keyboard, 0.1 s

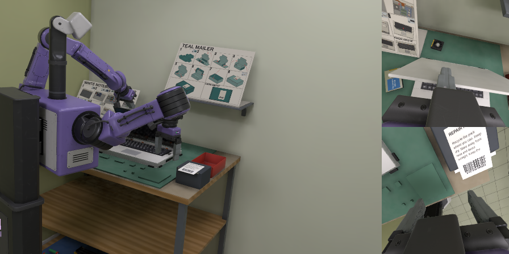R -49 529 1513, 0 100 0, 76 0 -65, 94. L -258 426 1894, 31 70 64, 90 -1 -43, 0. Base. Camera 1486, 3 26 97, 100 -10 0

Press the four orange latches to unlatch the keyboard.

L> a5 f10 s10
